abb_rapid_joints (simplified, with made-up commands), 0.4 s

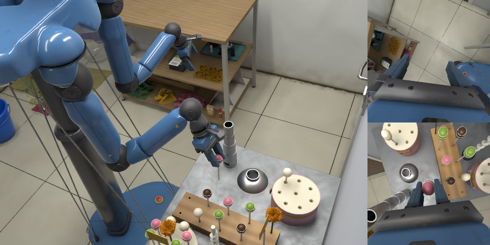R joints -15 1 126 -17 -108 -145, 467 -180 241, 35 -20 -91, -48 -88 1, 29. L joints 53 -8 121 6 -91 121, 322 499 163, 30 23 -93, -8 -96 -27, 94. Torso joints 803. Base. Camera 537 -994 1290, -14 68 -72, 99 9 -11
T_ROB_R: MoveAbsJ [-14.6,0.8,126.0,-17.3,-108.5,-145.2], v10, fine, tool0;
T_ROB_R: g_MoveTo 29.3;
T_ROB_L: MoveAbsJ [53.0,-8.5,120.9,5.9,-90.9,121.0], v10, fine, tool0;
T_ROB_L: g_MoveTo 94.0;
Set_torso [802.6];
Set_base [0.0,0.0,0.0];

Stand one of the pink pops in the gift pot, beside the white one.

T_ROB_R: MoveAbsJ [-15.1,13.9,109.5,-14.2,-103.0,-150.6], v300, fine, tool0;
T_ROB_R: g_MoveTo 28.1;
Set_base [0.1,-0.1,0.0];
